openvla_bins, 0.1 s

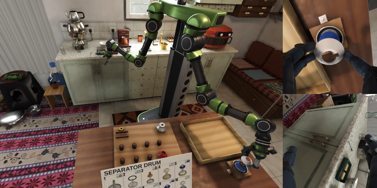R -448 -395 1618, -78 28 57, -54 -76 -37, 126, tips 0 -75 146, 12 74 147, -12 74 147. L 606 380 825, -6 77 63, -21 61 -77, 52, tips 0 34 145, 12 -35 147, -12 -34 146. Base. Camera 902, 6 -77 -64

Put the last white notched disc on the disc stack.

128 128 128 128 128 128 255 128 128 128 128 128 128 128 128 128 127 136 134 128 128 128 75 128 128 128 128 128 128 128 128 128 128 128 128
